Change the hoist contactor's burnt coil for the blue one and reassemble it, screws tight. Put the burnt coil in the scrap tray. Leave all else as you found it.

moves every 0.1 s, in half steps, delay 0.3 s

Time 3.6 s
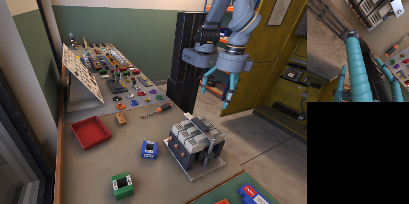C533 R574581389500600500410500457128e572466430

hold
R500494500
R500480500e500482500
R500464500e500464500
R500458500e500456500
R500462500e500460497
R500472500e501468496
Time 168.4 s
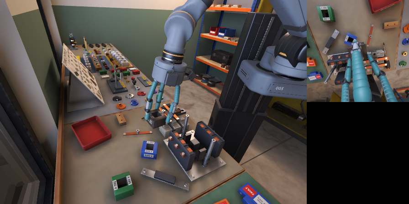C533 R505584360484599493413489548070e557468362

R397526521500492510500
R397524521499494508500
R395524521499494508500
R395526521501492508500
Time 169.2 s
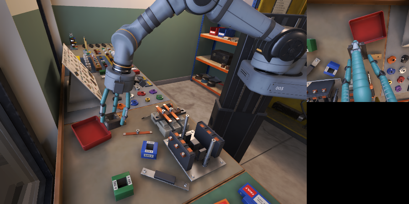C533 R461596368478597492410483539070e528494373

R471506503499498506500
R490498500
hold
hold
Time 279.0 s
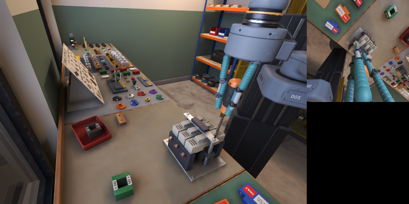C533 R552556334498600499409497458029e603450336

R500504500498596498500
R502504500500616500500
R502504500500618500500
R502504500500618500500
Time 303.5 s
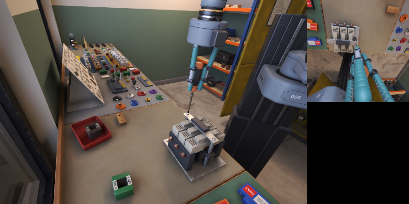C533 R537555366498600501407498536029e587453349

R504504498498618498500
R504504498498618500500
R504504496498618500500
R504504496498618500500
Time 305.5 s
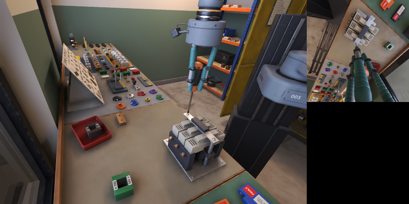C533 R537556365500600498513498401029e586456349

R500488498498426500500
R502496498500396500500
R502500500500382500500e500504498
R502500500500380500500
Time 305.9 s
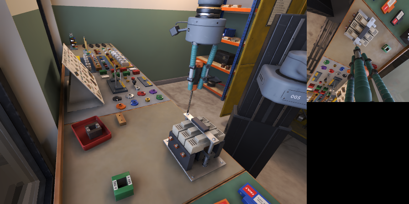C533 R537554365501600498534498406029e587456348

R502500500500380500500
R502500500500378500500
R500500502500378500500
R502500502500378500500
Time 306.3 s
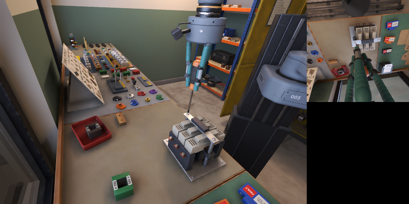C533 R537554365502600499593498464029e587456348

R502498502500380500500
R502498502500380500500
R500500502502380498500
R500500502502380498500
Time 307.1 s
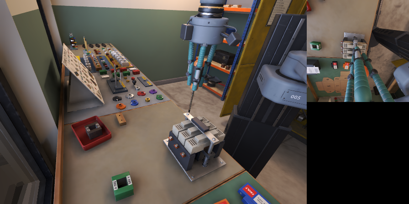C533 R538554365501600502515498599029e587454348

R498500500500378498500
R498500500500380500500
R498498500500380500500
R498500502500388500500e498502502
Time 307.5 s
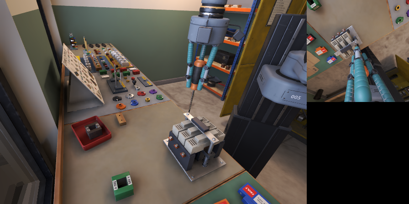C533 R538554366499600502432498573029e588453348

R500510500500428498500
R500518498500472500500
R500512498
R502504500
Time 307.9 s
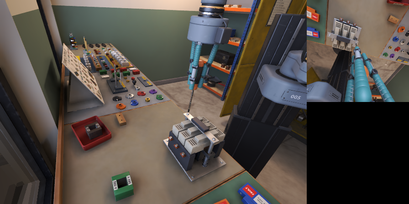C533 R537554366498600500400498499029e588452349

hold
hold
R500504500500548498500
R502504500500596500500
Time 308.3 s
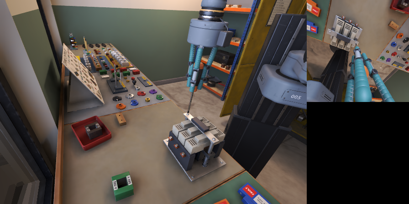C533 R537556366497600500400497493029e587453349

R502504500500616500500
R504504500500618500500
R504504498498618498500
R504504498498618498500
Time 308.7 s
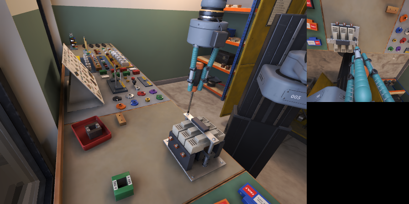C533 R537556366498600501407497537029e587453348

R504504498498618498500
R504504496498618500500
R504504496498618500500
R502504496496618500500
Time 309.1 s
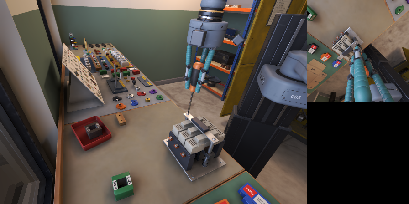C533 R537556366499600503467497594029e587454348

R502504496496618500500
R501504494496618500500
R499504494496618500500
R499504494496618500500
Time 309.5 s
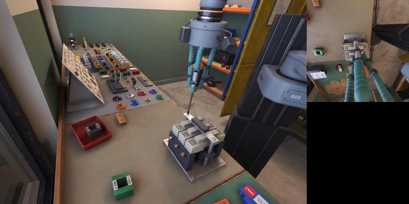C533 R537556366501600503550497587029e587455348

R499504494496618500500
R499504494496618502500
R497504494498618502500
R497504494498620502500
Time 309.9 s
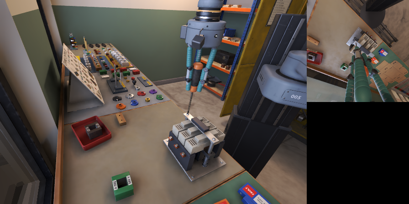C533 R537556365502600501598498520029e586456348

R496504496496618502500
R496504498496618502500
R496504498496618502500
R498504498498608502500
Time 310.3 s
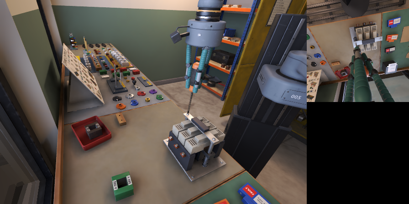C533 R537556365502600500579499438029e586456348

R498502498498562502500
R498498498498512502500
R498492498498478500500
R498486496500458500500
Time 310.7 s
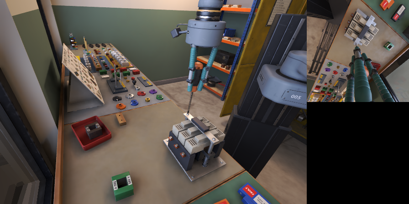C533 R537556365500600498513498401029e586456349

R500488498500426502500
R502496500500396500500e500504498
R502500500500382500500
R502500498500380500500
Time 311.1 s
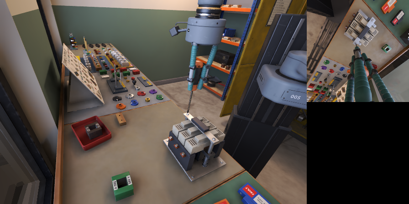C533 R537554365501600498534498406029e587456348

R500500500500380500500
R502500500500378498500
R502500502500378498500
R502500502500380500500
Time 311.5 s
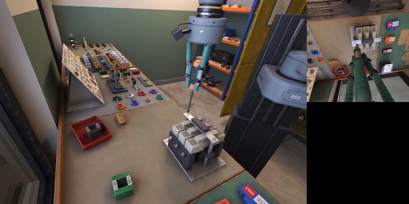C533 R537554365501600499593498464029e587456348

R502498502500380500500
R500498500500378500500
R500500502500378498500
R500500502500378498500
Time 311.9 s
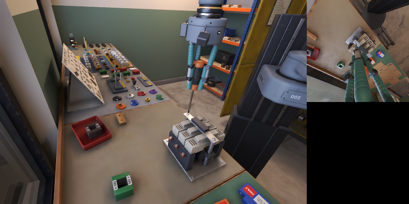C533 R538554365502600500592498540029e587455348

R500500502500378500500
R500500502500380500500
R500500502500380500500
R498500502500378500500
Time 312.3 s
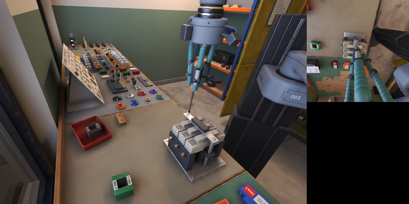C533 R538554365501600501514498599029e587454348

R498500500500378498500
R498498500502380498500
R498498500502380500500
R498502500500388500500e502502500
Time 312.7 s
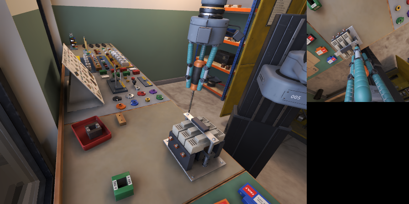C533 R538554366499600501431498573029e588453348

R500510500500428500500
R502516500
R500512500500496500500
hold
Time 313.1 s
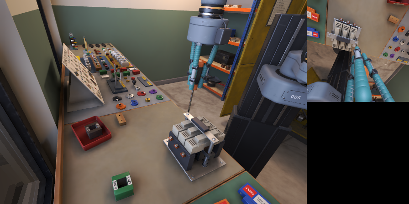C533 R537554366498600500400498499029e588452349

R500504500
hold
R502504500500508500500
R502504500500548500500
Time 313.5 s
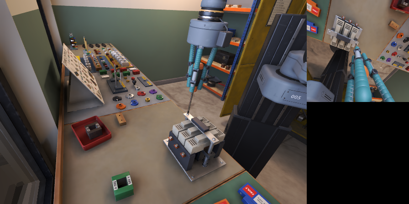C533 R537556366498600500400498494029e587453349

R502504500500592500500
R502504500500612498500
R502504500498616498500
R504504500498618500500
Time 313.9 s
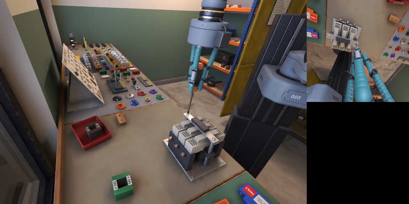C533 R537556366497600501401497517029e588453349

R504504498498618500500
R504504496498618500500
R502504496498618498500
R502504496498618498500
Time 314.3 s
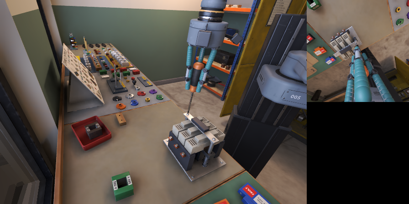C533 R537556366498600502447497585029e587454348

R502504496496618500500
R503504494496618500500
R501504494496618500500
R499504494496618500500
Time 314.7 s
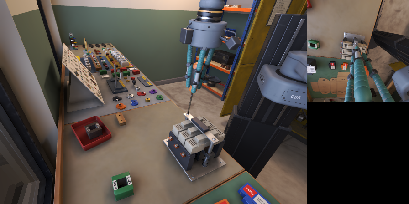C533 R537556366501600503530497595029e586455348

R499504494496618500500
R499504492496620500500
R499504494496618502500
R497504494496618502500
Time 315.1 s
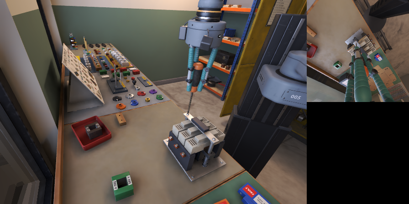C533 R537556366502600502592497540029e586455348

R497504494496618502500
R495504494498618502500
R496504496498618502500
R496504498496618502500
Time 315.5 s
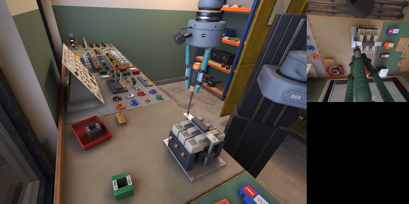C533 R537556365502600500590498457029e586456348

R496504498496608502500
R496502498498564502500
R498498496500512502500
R498492496498478502500
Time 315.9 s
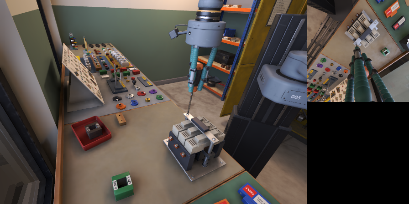C533 R537556365501600498527498404029e586456349

R498486498498456502500
R500488498498426500500
R502496500500398500500
R500500500500382500500
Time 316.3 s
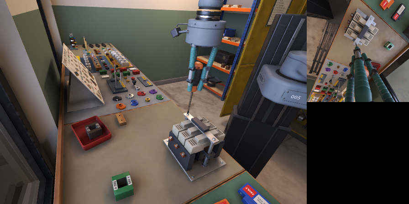C533 R537555365500600498522498402029e587456348

R502500498500380500500e498504498
R502500500500378500500
R504500500500380500500
R502500502502380500500
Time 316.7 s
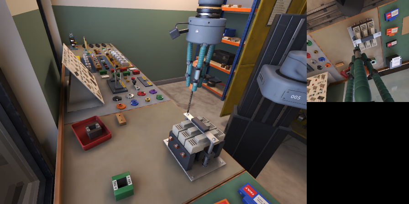C533 R537554365501600498583498444029e587455348

R500500502502378498500
R500498502500378498500
R502498502500378498500
R502500502500378500500
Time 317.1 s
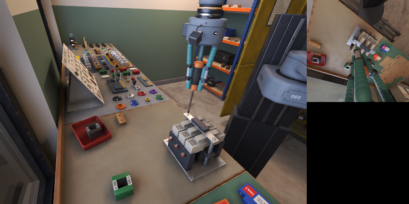C533 R538554365502600500595498530029e587455348

R500500502500378500500
R500500502500380498500
R498500502500380498500
R498500502500378498500
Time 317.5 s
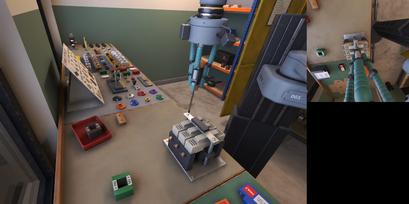C533 R538554365501600502536498593029e587454348

R498498502500378500500
R500500500500380500500
R500500500500380500500
R498500500500378500500
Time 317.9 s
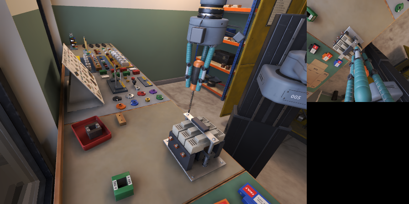C533 R537554366500600502450498586029e587453348

R498500500500386500500e502504500
R498510500500428498500
R502516500
R500512500502496502500
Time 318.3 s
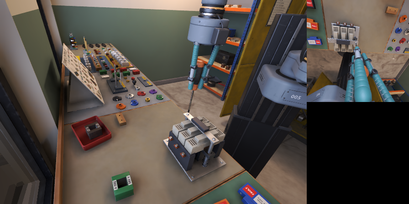C533 R537554366498600500401498515029e588452349

hold
R500504500
hold
R498504500500508498500
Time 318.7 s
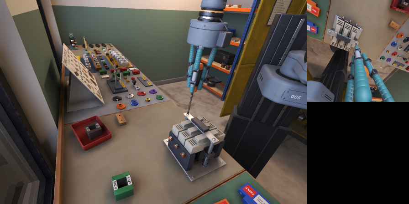C533 R537556366498600500400498494029e587453349

R500504500500548500500
R502504500500592500500
R502504500500612500500
R502504500500618500500
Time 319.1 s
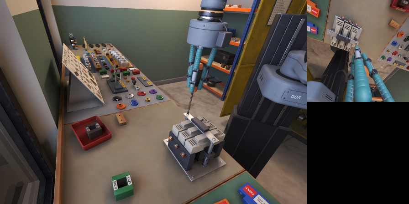C533 R537556366498600500400498500029e587453349

R504504498498618500500
R504504498498618500500
R504504498498618500500
R502504496498618498500
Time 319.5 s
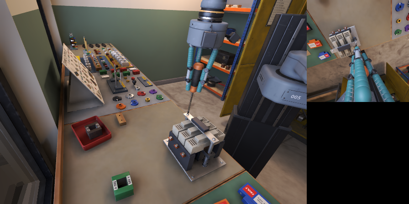C533 R537556366499600502431497572029e587454348

R502504496498618498500
R504504496496618500500
R504504496496618502500
R501504494496618500500
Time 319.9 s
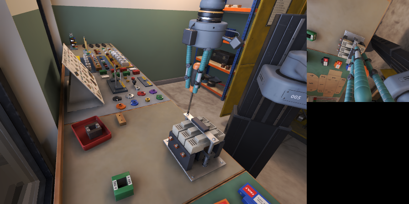C533 R537556366501600503509497600029e587455348

R499504494496618498500
R499504494496618500500
R499504494496618502500
R499504494496618502500
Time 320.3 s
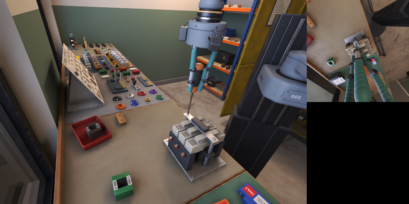C533 R537556366502600502581497559029e586455348

R497504494496620500500
R495504494498618500500
R495504494498618502500
R498504496498618504500
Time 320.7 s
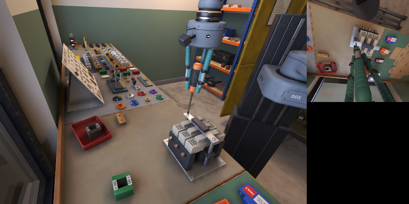C533 R538556365502600500597498477029e586456348

R498504498496618504500
R496504498496608502500
R496502498498562500500
R498498498498510500500
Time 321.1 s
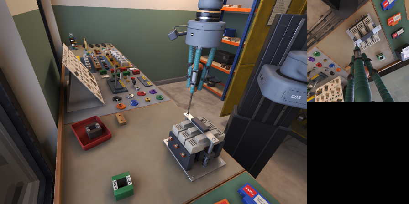C533 R537556365501600499546499411029e586457348

R498492498498478502500
R500486496498458502500
R500488496498426502500
R502496500500396500500
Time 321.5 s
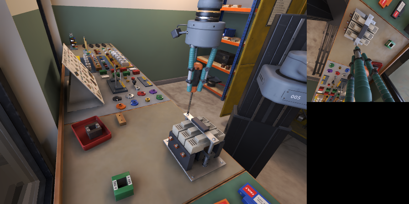C533 R537556365501600498515498401029e586457349

R500500500500384498500
R500500500500380498500
R502500500500378500500
R504500500500378500500
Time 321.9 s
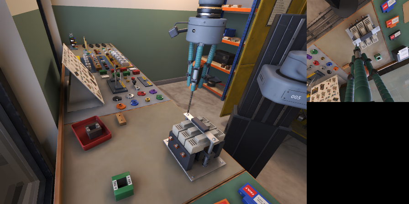C533 R537554365501600498569498427029e587456348

R502500500500378500500e504502496
R500500502500380500500
R502500502500378500500
R502498502500380500500
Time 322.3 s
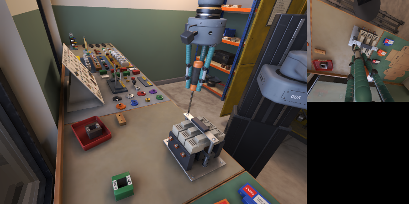C533 R537554365502600500600498508029e586455348

R500500502500380498500
R500500502500378498500
R500500502500378500500
R500498502500378500500
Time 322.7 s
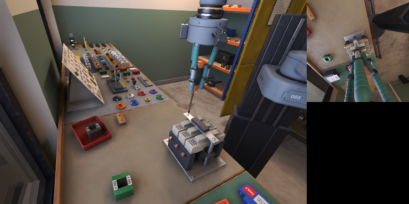C533 R538554365501600501556498583029e587455348

R500498502500378500500
R498500502500380500500
R498500500500380498500
R498500500502380498500
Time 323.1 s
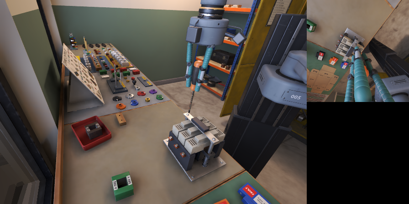C533 R538554365500600502470498595029e587454348

R498500500500378500500
R498502500500386500500
R500508500500428500500
R500516500500474500500
